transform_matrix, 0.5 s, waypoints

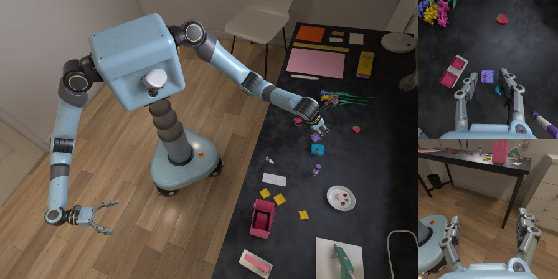R 475 -351 753, 33 90 -30, 94 -32 9, 104. L 532 599 825, 2 49 -87, 100 -3 1, 45. Camera 938 13 1724, -54 12 -83, 40 91 -12
right matrix: 0.019 0.944 0.330 0.475 0.310 -0.319 0.896 -0.351 0.950 0.085 -0.299 0.753; gripper: 0.104
left matrix: 0.022 1.000 0.022 0.532 0.869 -0.030 0.494 0.599 0.494 0.009 -0.869 0.825; gripper: 0.045

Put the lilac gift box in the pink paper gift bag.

right matrix: 0.019 0.944 0.330 0.475 0.310 -0.319 0.896 -0.351 0.951 0.085 -0.299 0.753
left matrix: -0.001 1.000 0.011 0.530 0.870 -0.004 0.493 0.603 0.493 0.010 -0.870 0.783
